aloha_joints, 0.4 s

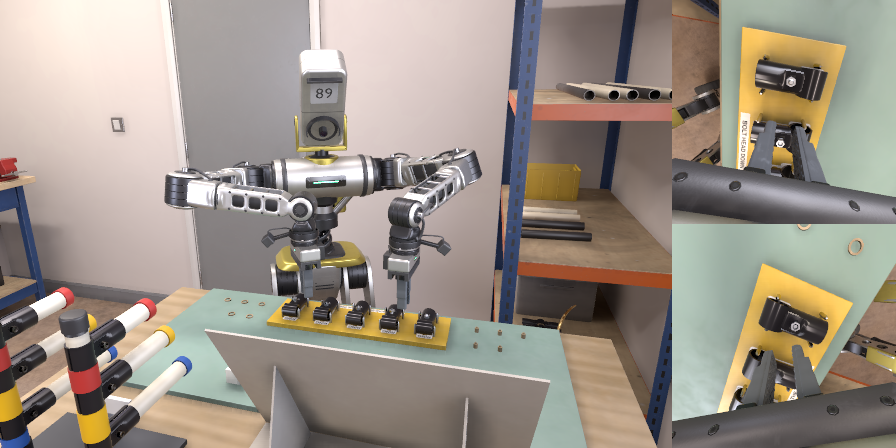R joints 100 34 -101 109 -83 83 -24, 406 -102 87, 0 1 -100, -99 -12 0, 20. L joints 104 22 -110 78 106 -78 110, 515 106 87, 0 0 -100, 85 -53 0, 20. Torso joints 403. Base. Camera 1484 -220 582, -94 17 -29, 18 98 -2
[1.815, 0.387, -1.926, 1.364, 1.854, -1.370, 1.921, 0.18, 1.752, 0.590, -1.755, 1.894, -1.455, 1.440, -0.411, 0.18, 0.403, 0.000, 0.000, 0.000]

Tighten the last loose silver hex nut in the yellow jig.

[1.835, 0.362, -1.947, 1.394, 1.871, -1.347, 2.508, 0.18, 1.721, 0.640, -1.717, 1.938, -1.478, 1.477, -1.237, 0.18, 0.402, 0.000, 0.000, 0.000]
